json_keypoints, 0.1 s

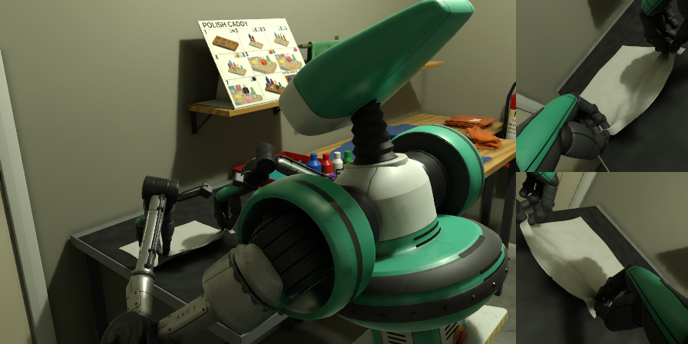R 561 -100 855, 1 0 -100, 97 25 1, 0, tips 17 47 121, 21 60 126, 4 58 125, -13 53 122, -27 55 109. L 568 101 856, 1 -1 -100, -92 38 -2, 0, tips 17 -47 121, 22 -59 124, 4 -56 123, -12 -54 122, -28 -56 109. Base. Camera -290 663 1365, 66 -68 -30, -73 -69 -3
{"right": {"points": [559.2, -100.4, 974.9, 550.9, -103.0, 854.8, 570.3, -97.9, 855.0], "thumb": [16.7, 47.2, 121.1], "index": [20.6, 60.5, 125.9], "middle": [4.2, 58.3, 124.8], "ring": [-12.7, 53.4, 121.6], "little": [-27.4, 55.0, 109.4]}, "left": {"points": [566.5, 102.4, 976.4, 559.0, 104.7, 856.2, 577.5, 97.1, 856.6], "thumb": [16.7, -46.8, 120.9], "index": [21.7, -58.6, 124.4], "middle": [4.4, -55.8, 123.0], "ring": [-12.3, -54.3, 121.7], "little": [-28.0, -56.5, 109.3]}, "base": [0.0, 0.0, 0.000]}

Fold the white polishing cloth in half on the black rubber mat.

{"right": {"points": [566.8, -101.4, 985.4, 559.2, -104.0, 865.3, 578.5, -98.8, 865.6], "thumb": [18.8, 65.1, 112.0], "index": [20.4, 44.4, 119.4], "middle": [4.3, 52.5, 122.3], "little": [-27.3, 55.4, 109.4]}, "left": {"points": [574.3, 101.5, 986.0, 567.9, 103.8, 865.8, 586.4, 96.1, 866.3], "thumb": [18.1, -62.4, 112.5], "index": [20.4, -44.8, 119.1], "middle": [4.8, -53.8, 122.6]}}
